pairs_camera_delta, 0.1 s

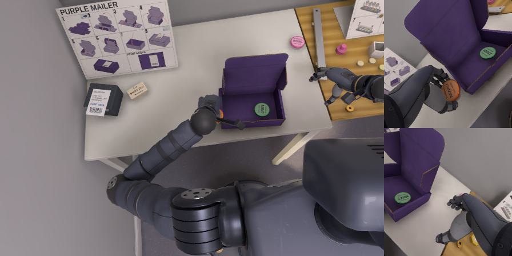R 452 -132 882, -12 31 94, -37 -89 25, 83, tips 15 -3 124, 21 96 125, 3 95 125, -13 97 122, -28 97 106. L 82 -48 907, 8 33 94, -20 93 -31, 53, tips 15 -11 125, 21 -80 125, 4 -78 125, -13 -73 121, -27 -74 109. Base. Camera 1772, -8 -34 -94

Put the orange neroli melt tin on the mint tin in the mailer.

R: position x=+0 y=+0 z=+0 rotation rx=+0.1 ry=+0.0 rz=+0.0 grip=-1 thumb thumb_x=+0 thumb_y=+1 thumb_z=+0 index index_x=+0 index_y=+0 index_z=+0 middle middle_x=+0 middle_y=-1 middle_z=+0 ring ring_x=+0 ring_y=+0 ring_z=+0 little little_x=+0 little_y=+0 little_z=+0 | L: position x=+42 y=+6 z=-6 rotation rx=-0.8 ry=-1.1 rz=-3.3 grip=-15 thumb thumb_x=+0 thumb_y=-13 thumb_z=-1 index index_x=-1 index_y=+8 index_z=-1 middle middle_x=+1 middle_y=+6 middle_z=-1 ring ring_x=+0 ring_y=+0 ring_z=+0 little little_x=+0 little_y=+0 little_z=+0 | base forward=+0 left=+0 turn_left=+0.0
